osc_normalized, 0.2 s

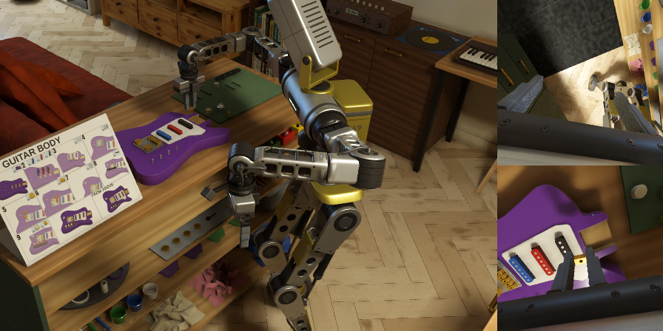R 383 -392 115, -1 0 -100, -90 -43 0, 19. L 379 432 236, 0 0 -100, 0 -100 0, 110. Base. Camera 634 1447 1189, -21 -78 -59, -97 23 4

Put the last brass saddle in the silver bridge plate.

[0.245, 0.143, -0.026, -0.010, -0.004, 0.074, 1.00, 0.000, 0.000, 0.000, 0.000, 0.000, 0.000, -1.00, 0.000, 0.000, 0.000]
